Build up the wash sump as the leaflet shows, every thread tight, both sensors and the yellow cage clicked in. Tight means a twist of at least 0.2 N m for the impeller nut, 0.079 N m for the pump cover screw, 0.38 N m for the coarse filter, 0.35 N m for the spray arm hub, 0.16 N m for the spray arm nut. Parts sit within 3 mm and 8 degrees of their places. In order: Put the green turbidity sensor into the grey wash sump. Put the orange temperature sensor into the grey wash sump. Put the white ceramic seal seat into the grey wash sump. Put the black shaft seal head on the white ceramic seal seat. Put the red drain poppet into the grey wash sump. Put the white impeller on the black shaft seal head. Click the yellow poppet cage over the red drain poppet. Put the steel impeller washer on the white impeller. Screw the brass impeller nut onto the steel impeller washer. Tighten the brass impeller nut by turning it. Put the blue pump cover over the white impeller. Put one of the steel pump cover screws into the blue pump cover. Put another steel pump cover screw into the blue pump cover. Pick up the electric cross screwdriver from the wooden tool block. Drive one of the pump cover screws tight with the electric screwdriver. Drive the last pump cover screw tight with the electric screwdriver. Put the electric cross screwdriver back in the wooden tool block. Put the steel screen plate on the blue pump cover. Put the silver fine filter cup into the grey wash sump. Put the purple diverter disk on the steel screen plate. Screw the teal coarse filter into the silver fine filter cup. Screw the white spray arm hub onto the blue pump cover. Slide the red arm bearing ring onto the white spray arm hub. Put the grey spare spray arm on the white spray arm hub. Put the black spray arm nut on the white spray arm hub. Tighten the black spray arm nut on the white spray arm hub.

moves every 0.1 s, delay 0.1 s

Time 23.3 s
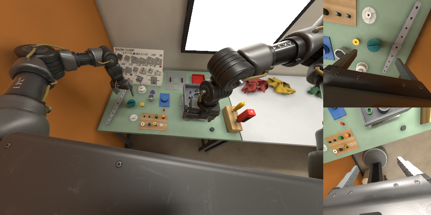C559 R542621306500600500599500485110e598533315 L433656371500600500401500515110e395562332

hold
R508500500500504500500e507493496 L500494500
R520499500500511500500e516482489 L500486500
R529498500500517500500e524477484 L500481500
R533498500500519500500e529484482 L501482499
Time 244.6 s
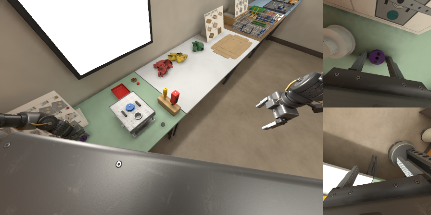C559 R622620308500600500479500402110e652533259 L361694301500600500571500571057e348567279

hold
hold
L500500500500500500460
L500500500500500500460
L500499500500500500460
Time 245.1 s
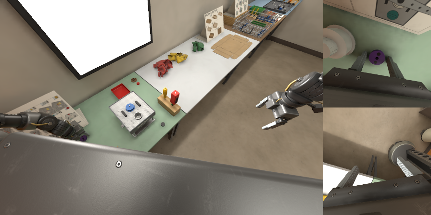C559 R621620308500600500479500402110e652533260 L360694301500600500571500571057e348567279

L500499500500500500460
L500500500500500500490
L500500500500500500490
L500500500500500500490
hold
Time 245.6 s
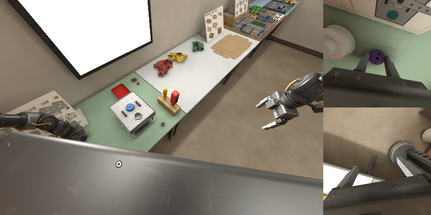C559 R621620308500600500479500402110e652533260 L361694301500600500571500571042e348567279

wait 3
L504487502500503500500
L509473504500506500500
L518463509500512500500
L526460512499517500500
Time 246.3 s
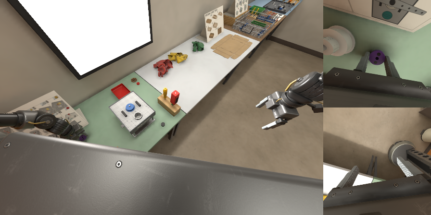C559 R622620308500600500479500402110e653533259 L362689302500600500573500568042e347564277

L530459515499520500500
L531459516500520500500
L531459516500520500500
L531459516499520500500
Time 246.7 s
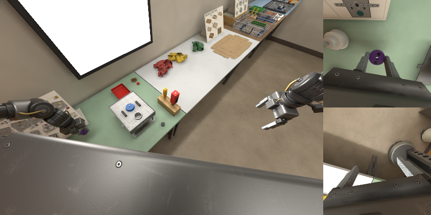C559 R621620308500600500479500402110e652533260 L372675307500600500587500550042e345558275

L531459516499521500500
L533461517499521500500
L538467519499520500500
L542474521499520500500
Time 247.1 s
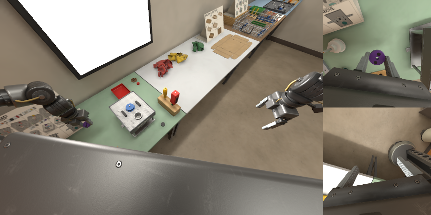C559 R622620308500600500479500402110e652533260 L386656314500600500598500520042e347556279

L545483523500520500500e522497546
L547490524500520500500e527499549
L549494524500520500500e531499550
L548495523500520500500e537495550
